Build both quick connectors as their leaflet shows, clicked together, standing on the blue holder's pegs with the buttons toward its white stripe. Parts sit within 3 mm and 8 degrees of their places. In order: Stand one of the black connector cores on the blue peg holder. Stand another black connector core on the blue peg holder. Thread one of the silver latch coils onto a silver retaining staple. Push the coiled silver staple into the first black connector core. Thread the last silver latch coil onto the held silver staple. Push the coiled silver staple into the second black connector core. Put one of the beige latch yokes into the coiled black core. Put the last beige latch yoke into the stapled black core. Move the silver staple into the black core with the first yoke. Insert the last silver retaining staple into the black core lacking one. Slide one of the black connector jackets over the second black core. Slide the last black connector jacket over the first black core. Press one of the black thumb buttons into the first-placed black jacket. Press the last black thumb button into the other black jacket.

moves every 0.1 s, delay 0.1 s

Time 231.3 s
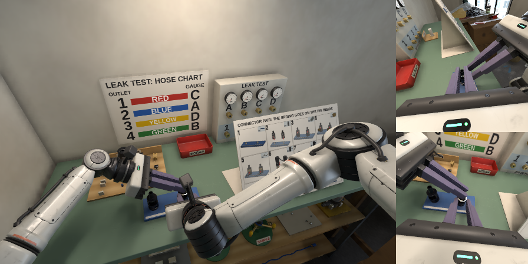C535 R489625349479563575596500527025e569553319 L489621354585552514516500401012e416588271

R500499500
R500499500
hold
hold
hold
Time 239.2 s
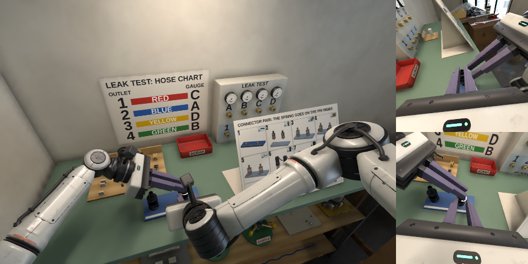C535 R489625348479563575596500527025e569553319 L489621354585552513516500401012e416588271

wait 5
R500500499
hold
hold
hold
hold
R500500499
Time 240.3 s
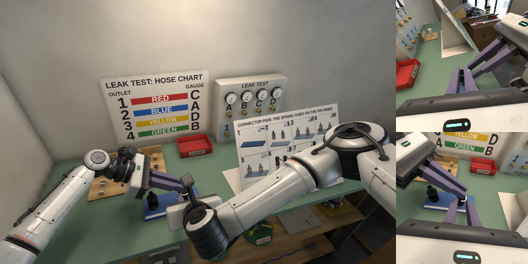C535 R489625348479563575596500526025e569553319 L489621354585552513516500401012e416588271

hold
hold
hold
R500500499
hold
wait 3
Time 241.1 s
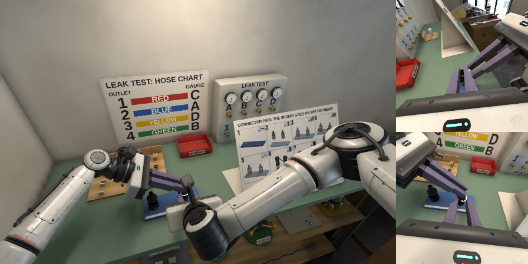C535 R489625348479563575596500527025e569553319 L489621354585552514516500401012e416588271

hold
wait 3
R500500501
R500500501502500501500e498497501
R499501501503500501500e494494502
R498501499504500501500e484484504
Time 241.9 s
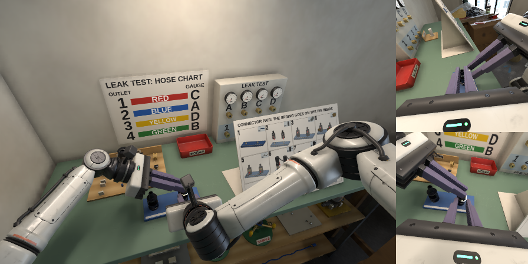C535 R489625348479562576596501526025e569553319 L489621354585552514516500401012e416589271

R499501500505500502500e473473504
R500501501505500502500e469469503
R501501501505500501500e467473500
R501502501505500501500e467477498
R500500502505501501500e468483496
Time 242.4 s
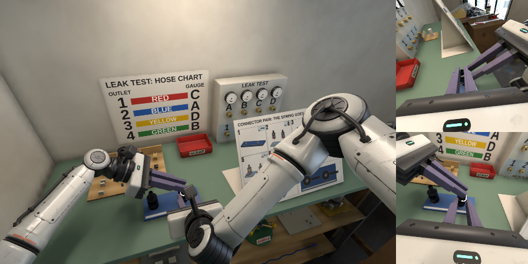C535 R489625348476553582596501527025e552538320 L489621354585552513516500401012e416588272

R500500501505501501500e471489495
R500501501505500501500e475492495
hold
hold
hold
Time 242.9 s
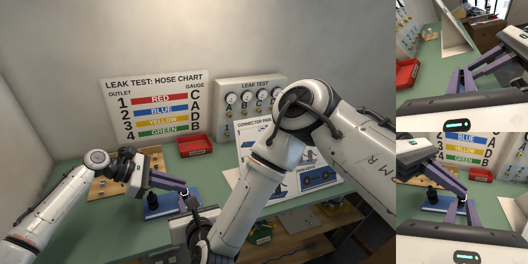C535 R489626349476546585596501527025e542534318 L489621354585552514516500401012e416588271

hold
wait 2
R499501499
R499502499
hold
R500501498
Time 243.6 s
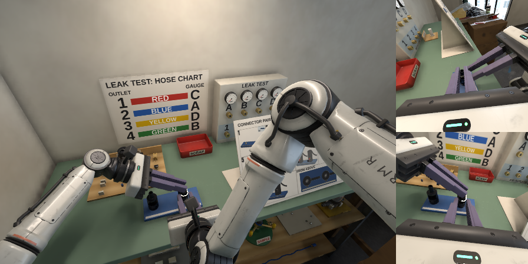C535 R489626349476546585596501527025e541535318 L489621354585552514516500401012e416588271

R500501495
R501501493
R501501494
R500501494
R500501494
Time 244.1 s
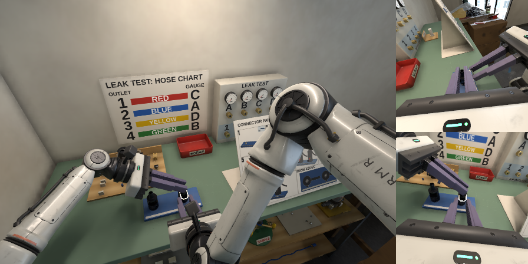C535 R489627346476546585596501527025e540536318 L489621354585552513516500401012e416588271

R502501495500501500500
R503502496
R504503497500501500500
R505503498500501500500
R505503499500502500500
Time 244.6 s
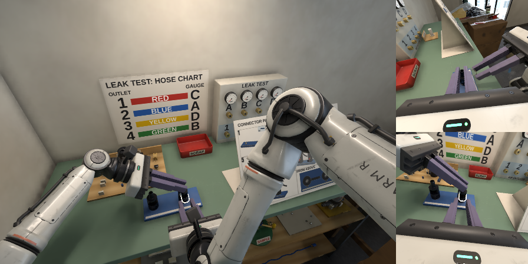C535 R491628343477546586597501525025e540538318 L489621354585552514516500401012e416588271

R504503499
R504503500500501500500
R504503500500501500500
hold
hold
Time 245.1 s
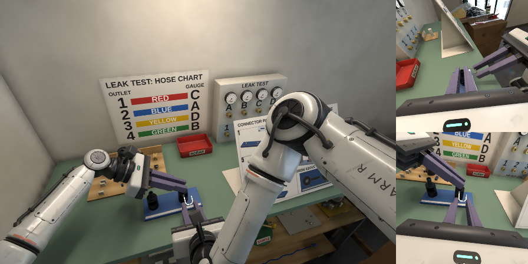C535 R493629343479546586597501523025e540539318 L489621354585552513516500401012e416588271

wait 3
R500500500499500499500
R500500500498500499500
R500499500497500499500
R500499500496500499500
R500499500496500499500
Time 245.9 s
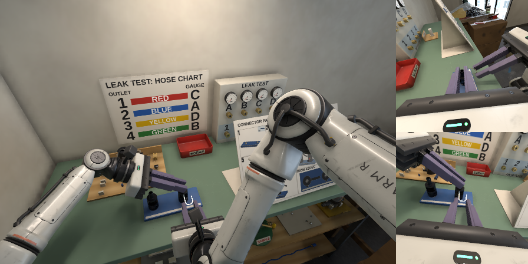C535 R492629343480550584597500523025e542537318 L489621354585552513516500401012e416588271

R500499500496500500500
R500499500496500500500
R500500500496500499500
R500500500496500499500
R500499500496500499500
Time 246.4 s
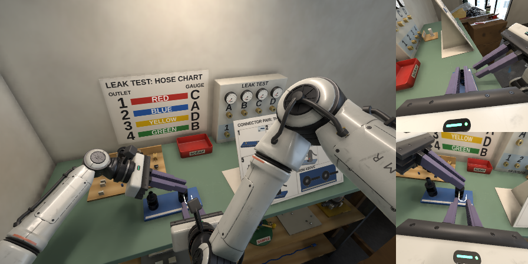C535 R492629343480556581597501523025e544534318 L489621354585552514516500401012e416588271

R501499500496500499500
R500499499497500499500
R500499499497500499500
R500499500497500499500
hold
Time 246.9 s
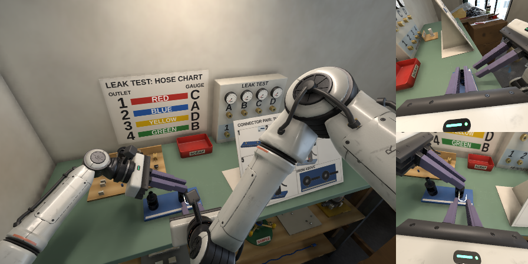C535 R493628343482562576597501523025e546529318 L489621354585552514516500401012e416588271

R500500500499500500500
hold
hold
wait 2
R500500501
R500501501
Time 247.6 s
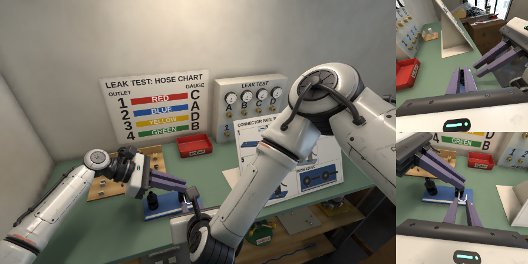C535 R493628343482563575597501523025e547529318 L489621354585552513516500401012e416588271

hold
hold
hold
hold
hold
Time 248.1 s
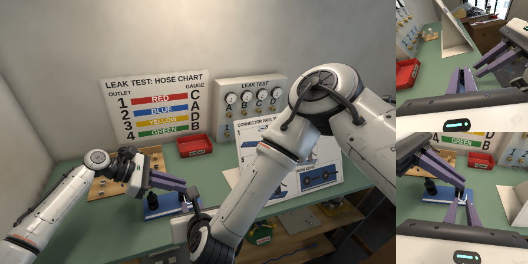C535 R493628343482563575597501523025e547529318 L489621354585552514516500401012e416588271

hold
R500500499501500500500
R500501498
R500504498501500500500
R500506500
R500506503
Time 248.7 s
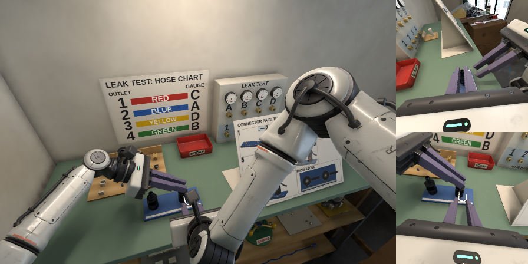C535 R493630343482562576597500523025e546531318 L489621354585552513516500401012e416588271

R499504506
R498502508
R498500509
R498500509
R498500508
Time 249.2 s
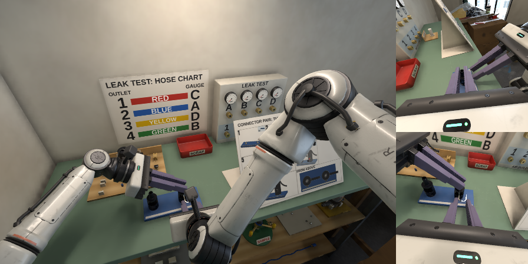C535 R492631347482562576597500523025e546532319 L489621354585552513516500401012e416588271

R499500506
R499500504e505504501
R499500503e508506502
R499500503e508506502
R499500502501500501500
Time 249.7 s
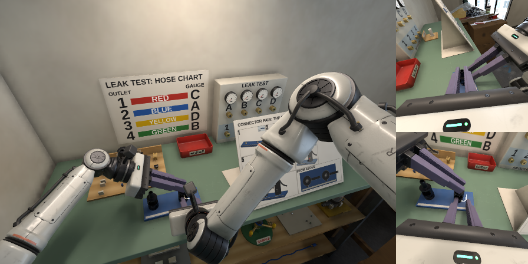C535 R491631349482562576597500523025e548533319 L489621354585552514516500401012e416588271

R500500500
R500500500500500500500
hold
R500499500
hold
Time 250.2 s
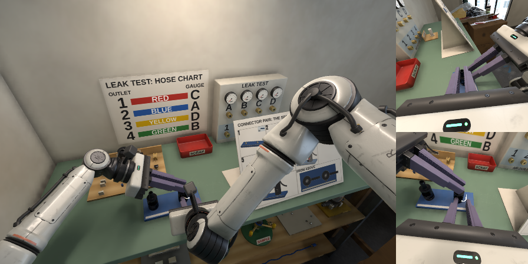C535 R491631350482561577597501523025e549534319 L489621354585552514516500401012e416588271

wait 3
R500500499
R500499499
R500499500
hold
hold
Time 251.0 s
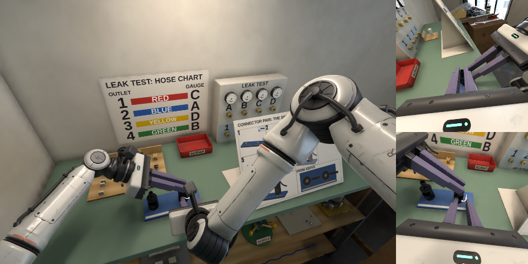C535 R491631349482561577597501523025e549534319 L489621354585552513516500401012e416588271

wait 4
R500500501
R500500501500499500500
R500500501
R500500501500499500500
R500501501500499500500
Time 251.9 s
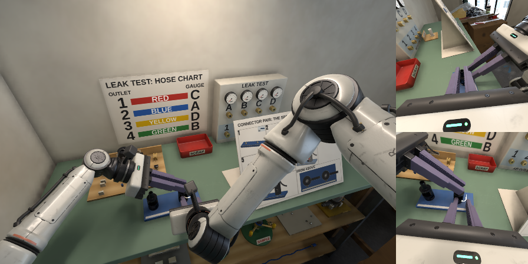C535 R491631350481561576597501524025e550533319 L489621354585552514516500401012e416588271

hold
R500500500
hold
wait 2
R500500500499498500500e504501500
R500500501499497499500e510502501
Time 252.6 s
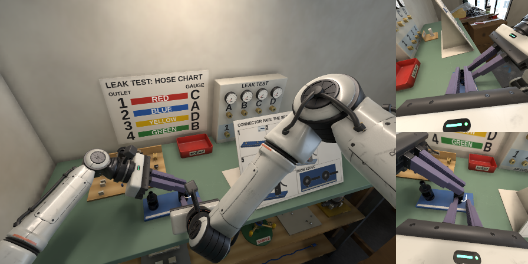C535 R491631350480562576597501525025e551533319 L489621354585552514516500401012e416588271

R501500501499496499500e513503501
R501500500498496499500e514501501
R501499501498496500500e515500501
R500500500498496500500e515501501
R500500500499496499500e512503500
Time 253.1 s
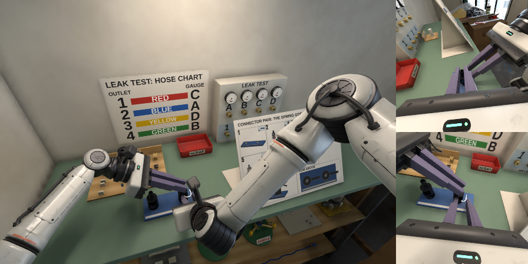C535 R491630350476564573595500531025e557534320 L489621354585552514516500401012e416588271

R501500501499496499500
R501499501498496499500e512501499
R501499501498496500500e515503500 Le498496500
R500501500498497500500e514504500
R500500501498496499500e512503499
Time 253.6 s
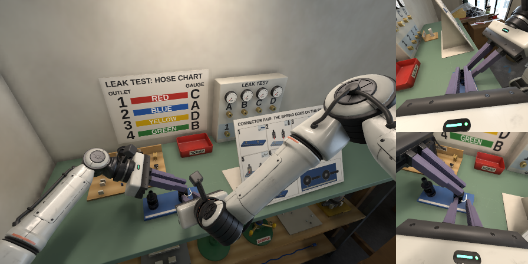C534 R494627345471567568592500539025e568531315 L491617349585552514516500401012e418584266

R501500500498496499500
R501499500499496500500e511500499
R501500501499496500500e513502499
R500500501498496499500e511505498
R501500500498497499500
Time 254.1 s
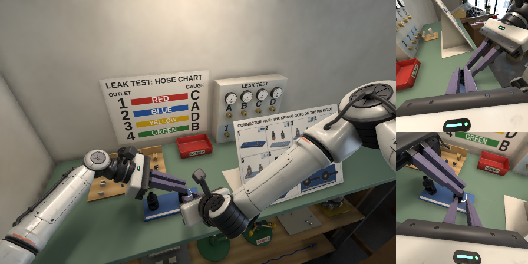C535 R492631351467569564589500546025e572537319 L489621354585552513516500401012e416588272

R500499500498496499500e510501498
R501499501498496499500
R501501501499496500500e510504498
R501500500499497500500e510504498
R501500500499497499500e509504498
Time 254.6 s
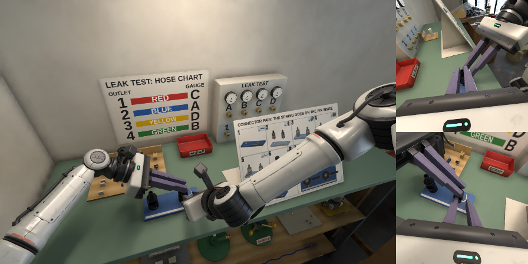C535 R492630351464571560586500552025e576536318 L489621354585552514516500401012e416588272

R500500500499498499500e505501499
R500500500
hold
hold
hold
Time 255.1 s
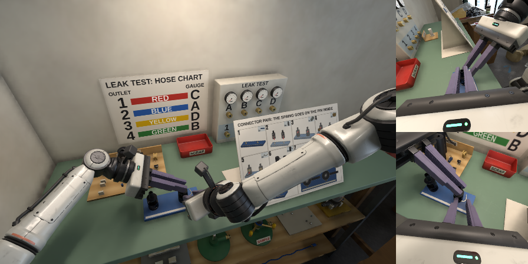C535 R492630351463573558584500554025e578537318 L489621354585552514516500401012e416588272

hold
R500500500500499500500e505505499
Re508509498
R500500501500499501500
R500500500500498500500e506506499
